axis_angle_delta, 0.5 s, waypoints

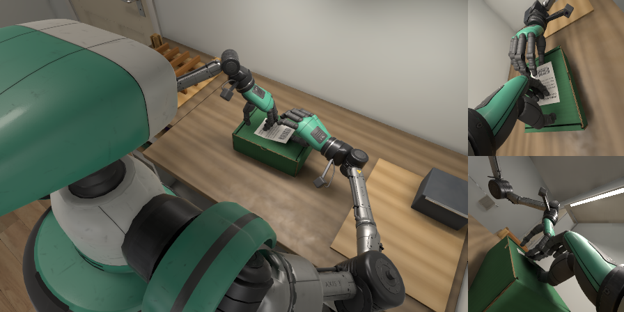R 533 -40 973, 26 82 -51, -9 55 83, 40, tips 16 19 123, 21 74 126, 4 74 125, -13 74 122, -27 77 109. L 515 52 956, -4 11 -99, -37 92 12, 42, tips 15 -18 124, 21 -75 125, 4 -75 125, -12 -75 122, -27 -77 109. Base. Camera -39 -304 1610, 48 40 -78, 59 -80 -5

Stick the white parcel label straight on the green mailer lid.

right position: 0.4 -2.5 0.1; rotation: -0.64 0.48 -0.60 0.5; gripper: 5.2; thumb: -0.2 -1.3 0.1; index: 0.0 -0.1 0.0; middle: 0.0 0.0 0.0; ring: 0.0 0.0 0.0; little: 0.0 0.0 0.0
left position: 0.0 0.1 -0.9; rotation: 0.59 0.70 0.41 1.5; gripper: 4.5; thumb: 0.0 0.1 0.0; index: 0.0 -0.5 0.0; middle: 0.0 -0.3 0.2; ring: 0.0 0.0 0.0; little: 0.0 0.0 0.0
base: 0.0 0.0 0.0
